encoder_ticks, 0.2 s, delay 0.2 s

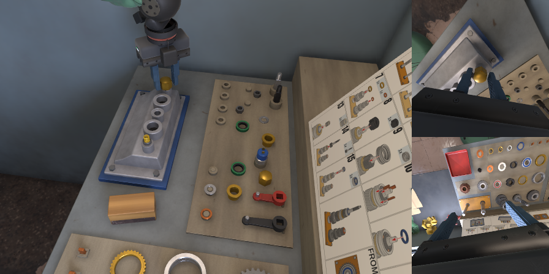R joints 108 43 -88 118 -71 96 -104, 633 -105 400, 0 0 -100, 0 100 0, 110. L joints 44 92 -55 104 89 -78 -48, 587 715 97, 0 -1 -100, 87 50 -1, 35. Torso joints 667. Base. Camera 710 112 601, -2 65 -76, 100 6 2
3282,2532,1046,3385,1235,3143,867,110,2544,3092,1417,3230,3056,1162,1507,35,667,0,0,2048

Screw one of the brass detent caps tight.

3282,2532,1046,3385,1234,3143,867,110,2531,3094,1429,3232,3051,1166,2074,35,667,0,0,2048
